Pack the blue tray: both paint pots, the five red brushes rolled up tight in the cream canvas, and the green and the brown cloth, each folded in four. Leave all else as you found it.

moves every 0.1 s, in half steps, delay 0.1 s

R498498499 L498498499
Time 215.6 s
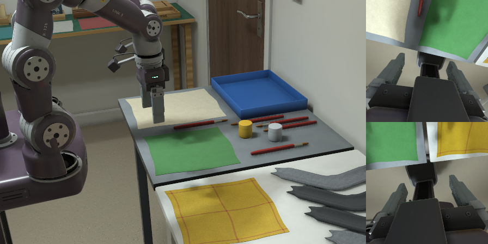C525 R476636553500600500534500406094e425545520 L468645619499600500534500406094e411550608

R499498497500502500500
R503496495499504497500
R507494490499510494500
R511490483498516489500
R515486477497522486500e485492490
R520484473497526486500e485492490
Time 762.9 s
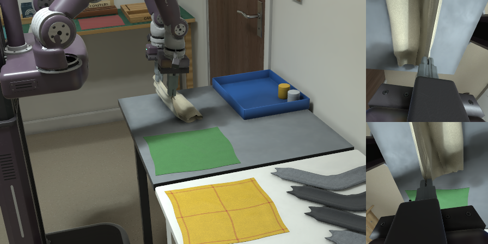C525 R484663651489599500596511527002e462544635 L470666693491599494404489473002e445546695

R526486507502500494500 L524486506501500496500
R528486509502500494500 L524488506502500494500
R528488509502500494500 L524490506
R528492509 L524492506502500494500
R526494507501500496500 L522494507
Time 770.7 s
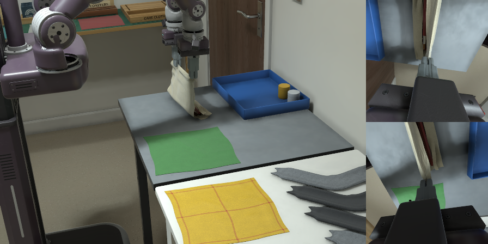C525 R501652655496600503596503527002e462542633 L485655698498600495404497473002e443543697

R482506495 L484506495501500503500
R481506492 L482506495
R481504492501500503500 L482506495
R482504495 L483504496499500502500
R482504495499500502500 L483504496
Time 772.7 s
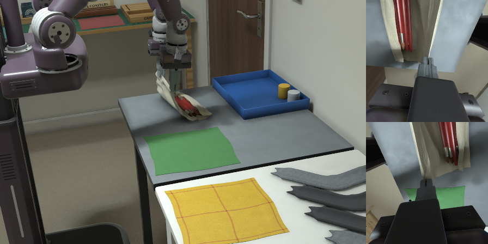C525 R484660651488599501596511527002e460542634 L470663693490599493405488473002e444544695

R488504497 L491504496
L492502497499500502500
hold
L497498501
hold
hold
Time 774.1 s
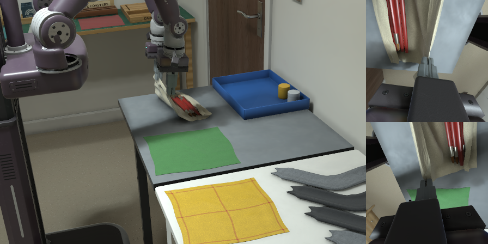C525 R482664650487599500595513527002e461544635 L468666692489599493405487473002e445546695

R485524497499500504500 L483522496501500503500
R483526496 L482524495501500503500
R484526495499500502500 L482522495501502503500
R484526495498500503500 L481520497
R486526496 L481522497499500502500
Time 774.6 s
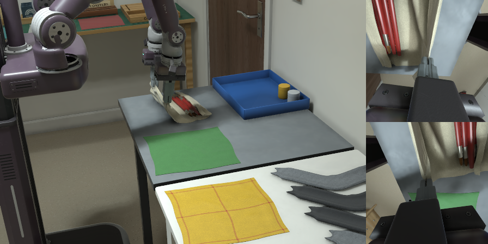C525 R478671649484599499595516527002e464549637 L464672691486599493405485474002e447550694

R484526495499500502500 L482522495498500503500
R484526495499500502500 L483522496499500504500
R484526495499500504500 L483522496
R484526495 L483524496499500502500
R486526496499500502500 L484524495499500502500
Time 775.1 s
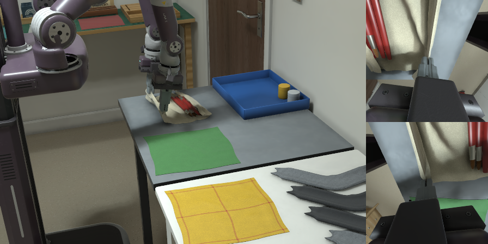C525 R474678648481598499595519527002e466555638 L459678690484598492405482474002e449555694

R484526495499500502500 L486524496501500503500
R484524495499500502500 L485522497501500503500
R486520496499500502500 L488518497499500502500
R489514498499500502500 L489512498499500502500
R494506498 L494506498
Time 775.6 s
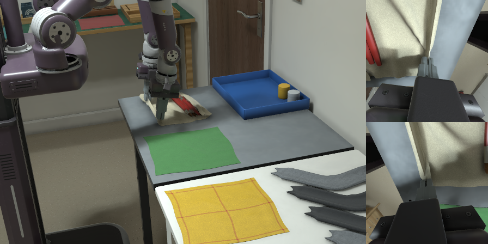C525 R471684647479598498594521527002e468560640 L456684689481598491406480474002e451560694

R497502498 L496502499
hold
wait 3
R496500499 L496500499
R492500497499500502500 L494502498499500502500
R488502497 L491502499
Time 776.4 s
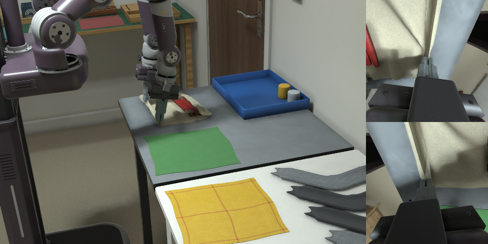C525 R471685647479598498594521527002e468560640 L456684689481598491406480474002e451560694

R486504496 L489502498
R484504495501500503500 L488504497501500503500
R484502495 L488504497
R486504496499500502500 L488504497499500502500
R486504496 L488504497499500502500
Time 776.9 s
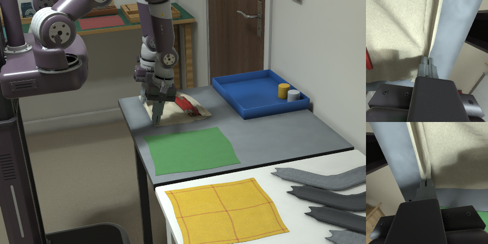C525 R467686646477597498594523526002e468561641 L453686689479597491406478474002e451561693

R484504495499500502500 L488504497
R484504495 L488504497
R486504496499500502500 L489504498499500502500
R489502498 L491502499
R494500498
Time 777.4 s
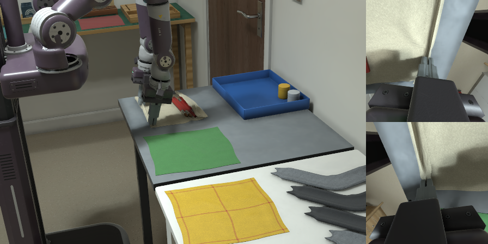C525 R464687645476597497593524526002e467562641 L451687688478597490406476474002e451563693

hold
hold
hold
R498500499500500500510 L498500499502500501510
R498500499500500500506 L498500499502500501506
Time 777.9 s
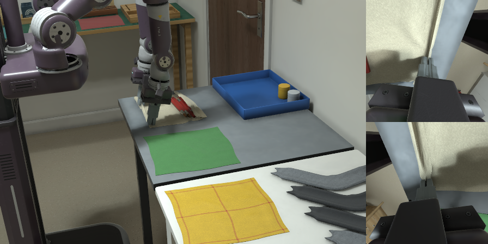C525 R464687645476597497593524526003e467562641 L451687688478597490407476474003e452563693

L498498499500500500500
hold
hold
hold
R498498499500500500506 L497498501500500500506
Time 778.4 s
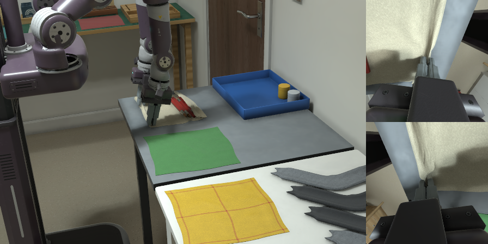C525 R464687645476597497593524526006e467562641 L451687688478597490407476474006e452563693

hold
hold
hold
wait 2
R500494500 L500494500
R502486501 L503488499500500500503
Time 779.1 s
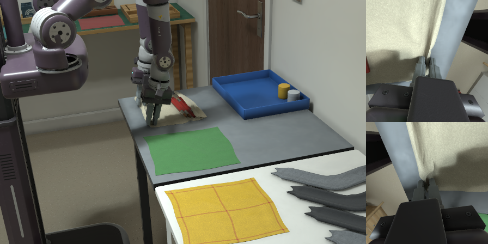C525 R464687645476597497593524526012e467562641 L451687688478597490407476474012e451562693

R505476503 L506476502500500500503
R508468505500500500504 L511468502
R516466508501500498500 L520466506502500497500
R526466515502500497500 L531468508503500495503
R532468521502500494500 L538470511502500494500
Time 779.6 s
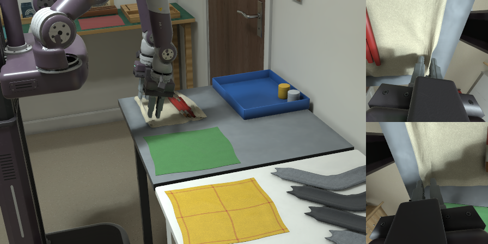C525 R468680647477597498594523526016e466556640 L455680689480597491406478474018e449556694

R535472523502500494504 L540472512502500494500
R535476523502500494500 L542474513502500494500
R538480522503500492500 L543478511502500494503
R541486522503500492500 L546486513501500491500
R544492524502500489503 L546492513502500489500
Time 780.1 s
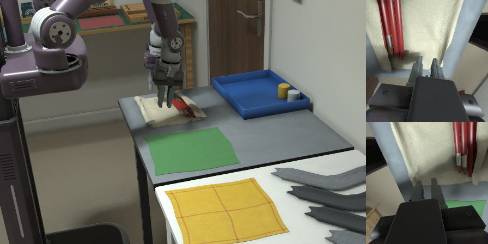C525 R478674653483599499595517527020e464553640 L467674693485599492405484473021e449553696

R545498522503500488500 L549498513503500488500
R545502522503500488500 L549502513503500488503
R548502522503500488500 L551502514503500488500
R547502523503500488500 L551502514503500488500
R543502521503500488500 L545502512505500489500
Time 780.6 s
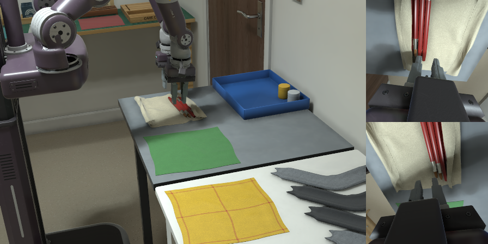C525 R491675659493600502596506527023e466556641 L480675696495600495404494473024e450556697

R534502517504500491503 L538500511504500491500
R526500512503500492500 L526500507503500492500
R517500506 L517500504502500494503
hold
R502498501501500498500
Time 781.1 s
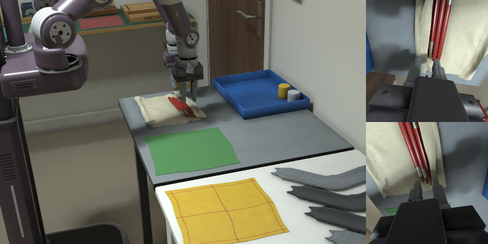C525 R497675662498600503596501527026e467558641 L487675698501600497404500473027e451557697

hold
hold
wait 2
R498500496 L496500502500500500497
R500502493500498500494 L494502506500498500500
R503504485 L489506510500498500496
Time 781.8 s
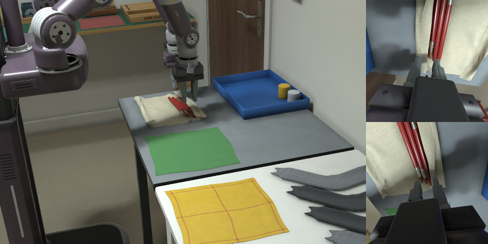C525 R497676662499600503596500527026e467558641 L487675699501600497404500473024e451557698

R504508479498496499488 L487508513500496500490
R505510474498494499500 L483510515502494501500
R504512472498494499495 L481512519502494501495
R506514468498494499500 L480514520501494498500
R506514468498494499492 L480514520501494498492
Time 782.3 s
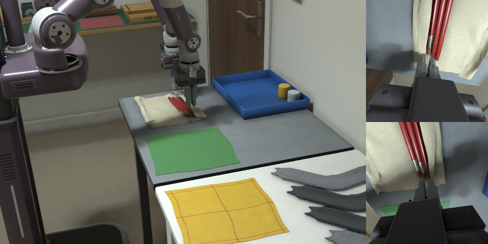C525 R499678656499600502595500531008e469560638 L483678703501600497405500469008e451559701

R507514471499494497500 L479512517502494501500
R505514474498494499500 L482514517502494501500
R503518481 L485518512
R502522487500498500500 L490524508
R500524493 L493526503
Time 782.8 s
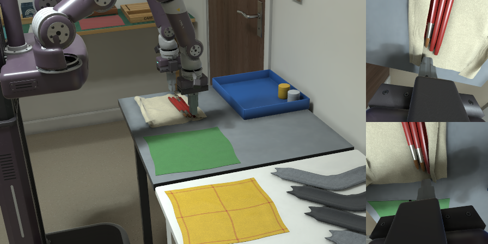C525 R501683649499600502593500535000e472563635 L479683707501600498406500465000e452562703

R498524496 L496524502
R498518499 L497516501
R497510498 L498510499
R498502499
hold
